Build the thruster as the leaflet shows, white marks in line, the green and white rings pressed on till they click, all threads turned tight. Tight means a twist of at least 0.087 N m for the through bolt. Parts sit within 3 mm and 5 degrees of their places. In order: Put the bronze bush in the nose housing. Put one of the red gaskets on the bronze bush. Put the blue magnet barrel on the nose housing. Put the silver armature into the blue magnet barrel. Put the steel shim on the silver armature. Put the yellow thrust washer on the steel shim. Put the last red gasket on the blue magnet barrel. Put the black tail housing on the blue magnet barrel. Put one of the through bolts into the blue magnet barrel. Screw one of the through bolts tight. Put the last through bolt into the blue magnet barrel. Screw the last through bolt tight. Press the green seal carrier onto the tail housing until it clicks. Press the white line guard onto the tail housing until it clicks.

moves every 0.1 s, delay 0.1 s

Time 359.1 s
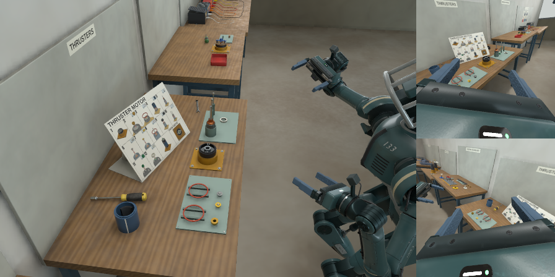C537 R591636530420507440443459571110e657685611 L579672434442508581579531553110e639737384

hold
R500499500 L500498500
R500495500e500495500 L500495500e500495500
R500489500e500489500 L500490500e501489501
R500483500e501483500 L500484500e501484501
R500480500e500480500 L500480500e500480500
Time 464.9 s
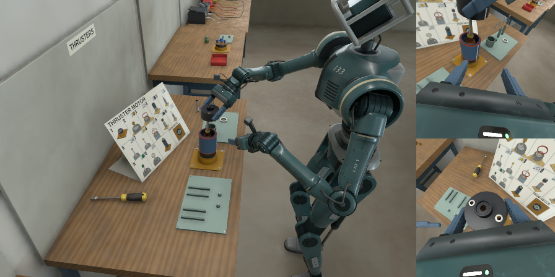C537 R499683537436565459445499584082e582667614 L532692512462549578590500543075e610693428

R498514501
R500512500
R501510500
hold
R500501501
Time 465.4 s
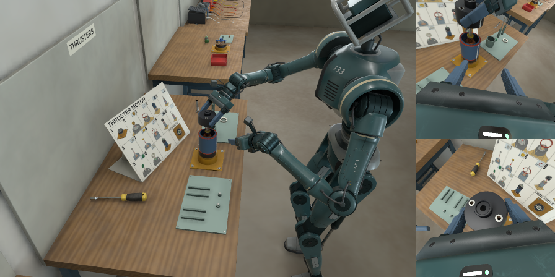C537 R497690537436565459445499584082e583669613 L532692512462549578590500543075e610693428

R500499500
hold
R500500500
R500507500
R500515500
R501520500
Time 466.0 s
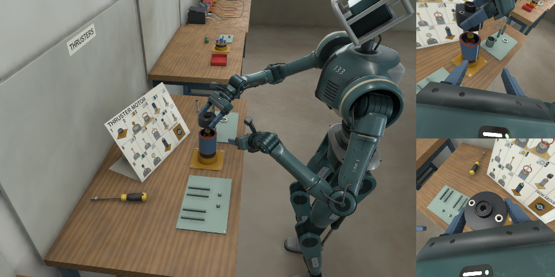C537 R497693537436565459445498584082e583670613 L532692512462549578590500543075e610693428

R501520500
R500518500
R500517500
R500513500e501502500
R501510500
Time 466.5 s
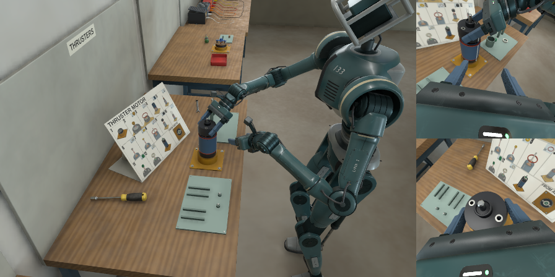C537 R497703537436565459445499584082e586674612 L532692512462549578590500543075e610693428

R500507501
R500506500
R500504501
hold
hold
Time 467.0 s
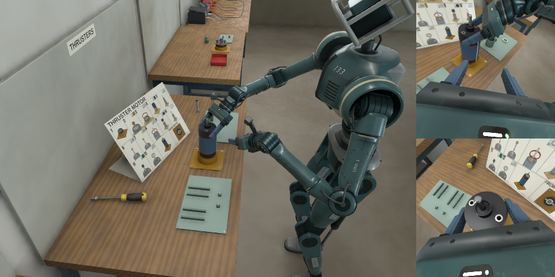C537 R498706537436565458445499584082e586675612 L532692512462549578590501543075e610693428

R499502501
R499501501501500500524
hold
hold
hold
hold
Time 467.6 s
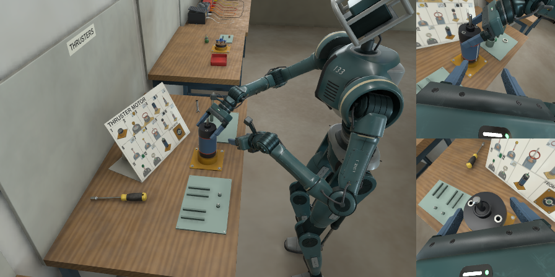C537 R497706537436565459445499584106e586675612 L532692512462549578590500543075e610693428

hold
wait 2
R507490504
R513479508
R517471512
R519469516501500499497
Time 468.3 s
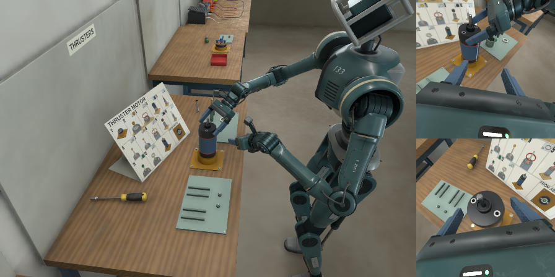C537 R501700539436565459445499584106e587674615 L532692512462549578590500543075e610693428

R519472525503501494500
R516476536506503489486
R512483544507503486500
R508489550507503485481
R504494553507503485500
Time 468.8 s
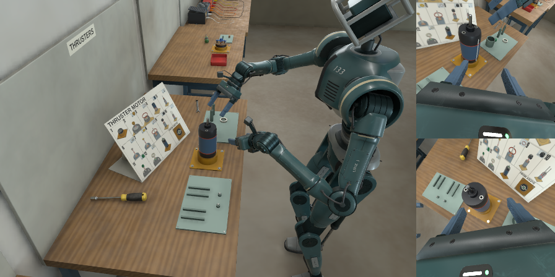C537 R509688557446577467448500586087e589664626 L532692512462549578590500543075e610693428

R501498552507503486477
R499501552507503487500
R498505553507503487477
R497508552507503487500
R497511551507503488477
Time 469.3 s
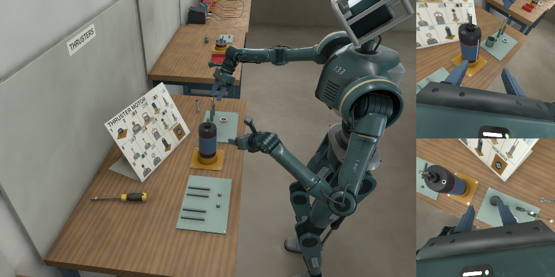C537 R509688585466592481453501588047e591655633 L532692512462549578590500543075e610693428

R497514549507503488500
R496517547507504487491
R496522543507504487500
R497526540507503487500
R499526533507503488500
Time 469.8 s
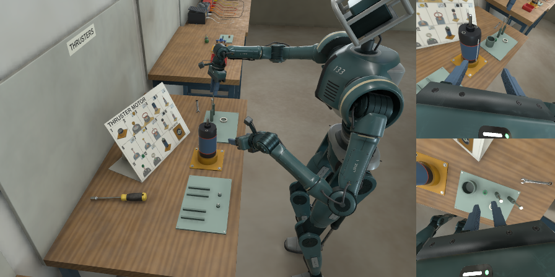C537 R507697611488599494459500591026e587651632 L532692512462549578590500543075e610693428

R500522524506503490500
R500513513504502494500
hold
R500500501
hold
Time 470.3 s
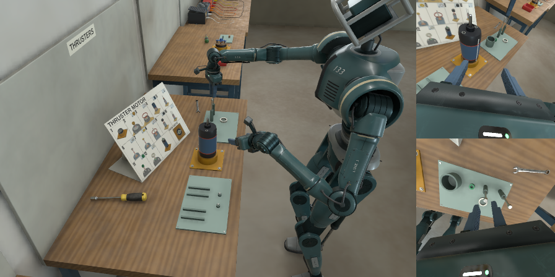C537 R507705619500600501462499592026e582650627 L532692512462549578590500543075e610693428

R500500500
hold
hold
R499508500500499499500
R499516500499498499500
R499519500
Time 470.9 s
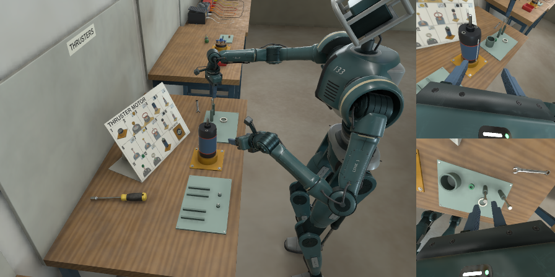C537 R507707620501600501461499592026e581650627 L532692512462549578590500543075e610693428

R500514500
R500508500
hold
hold
R500500500500500500474
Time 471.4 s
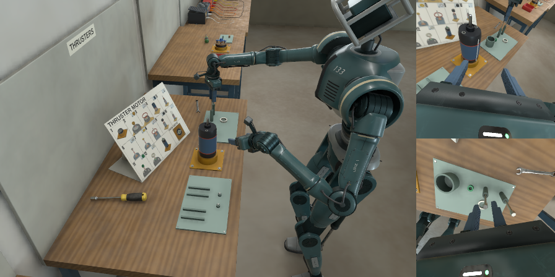C537 R507712620501600501460500592026e581652625 L532692512462549578590500543075e610693428

hold
hold
hold
hold
hold
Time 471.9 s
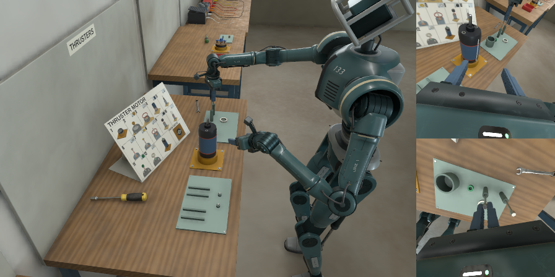C537 R507712620501600501460500592009e581652625 L532692512462549578590500543075e610693428

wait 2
R500488500
R500476500
R500468500
R500466499
R499465496500498500500
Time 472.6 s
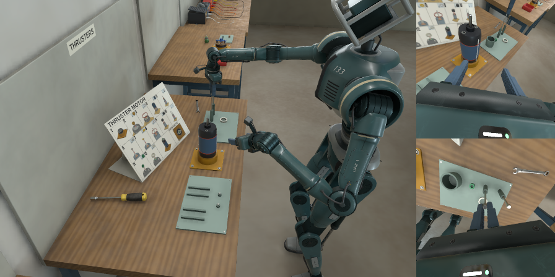C537 R507702620501600501461500592009e581649627 L532692512462549578590500543075e610693428

R497465492500495500500
R494464481500489500500
R490462472500485500500
R488464465500483499500
R488466462500483499500
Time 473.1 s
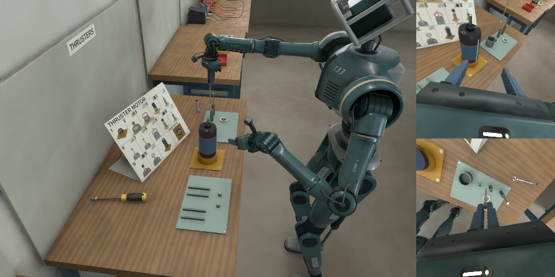C537 R504682610501600501445500584009e577641625 L532692512462549578590500543075e610693428

R488468459500483500500
R489471458500483500500
R490474455500483500500
R491477453500483500500
R493481452500483501500
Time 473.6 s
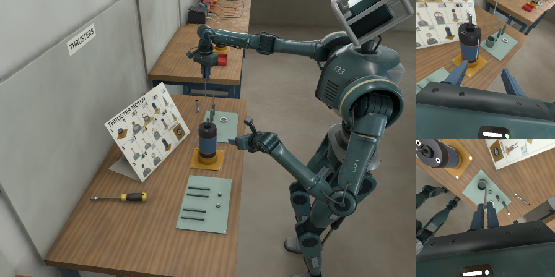C537 R498667587501600501422500562009e567631610 L532692512462549578590500543075e610693428

R495484451499483500500
R498489450499482500500
R502494450500482500500
R507499452500482500500
R511504456500483500500
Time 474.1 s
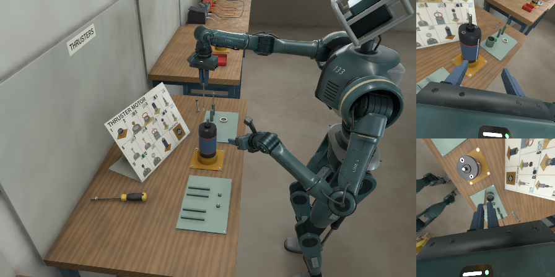C537 R497660561501600501406500533009e562625593 L532692512462549578590500543075e610693428

R513508465499485500500
R512508474499488500500
R507505486
R502502495500498500500
R500500500
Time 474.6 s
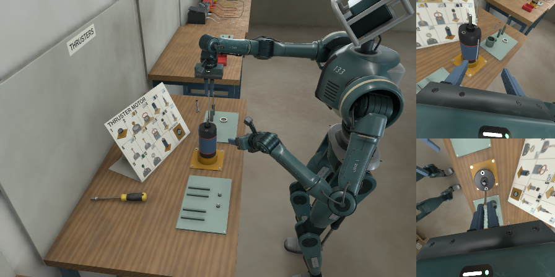C537 R502663547501600501401500513009e561628588 L532692512462549578590500543075e610693428

hold
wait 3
R500503502499500500500
R499507504
R499506504499500500500
hold
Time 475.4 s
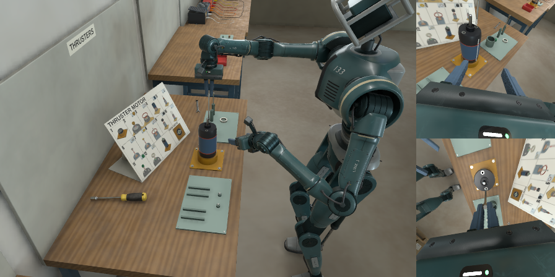C537 R502665548501600500401501513009e561629589 L532692512462549578590500543075e610693428

hold
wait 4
R500500499
R500500498
hold
hold
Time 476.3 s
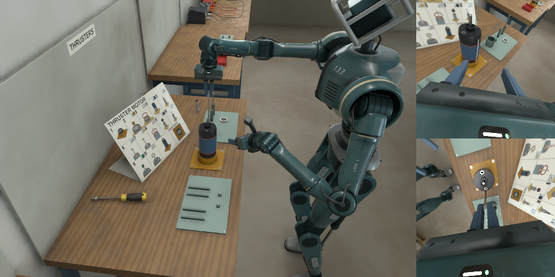C537 R502665548500600499401501513009e561629589 L532692512462549578590500543075e610693428

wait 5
R500501500
R500502500
R501503500
R501504500
R500505500
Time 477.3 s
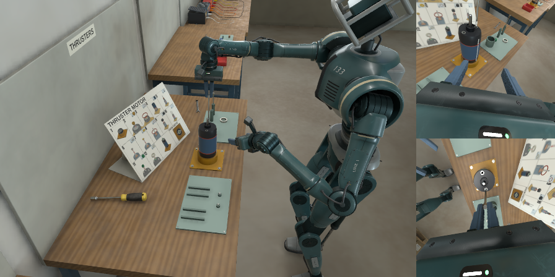C537 R502666547500600499401500513009e561630590 L532692512462549578590500543075e610693428

R500505500
R500503500
hold
hold
R500504500
R500509500
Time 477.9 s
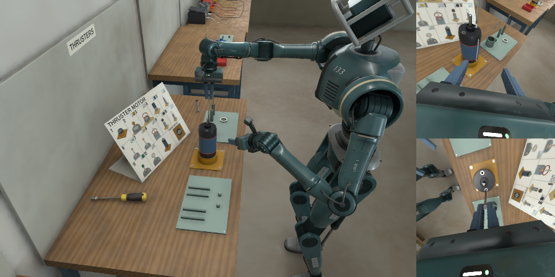C537 R502668547500600499401501513009e561631590 L532692512462549578590500543075e610693428

R500511500
R499509500
R500505500
R500504500
hold
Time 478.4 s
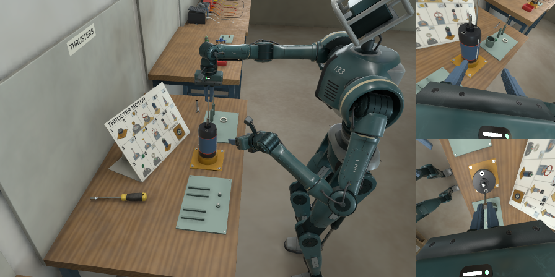C537 R502671547500600499401500513009e561632590 L532692512462549578590501543075e610693428

hold
R500504500500500499500
hold
hold
R501504501
hold
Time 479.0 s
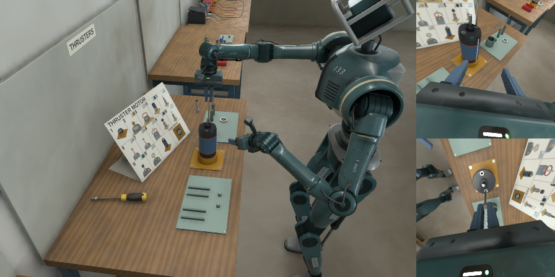C537 R502671547500600499401500513009e561632590 L532692512462549578590500543075e610693428

hold
R500504500
hold
hold
R499504499
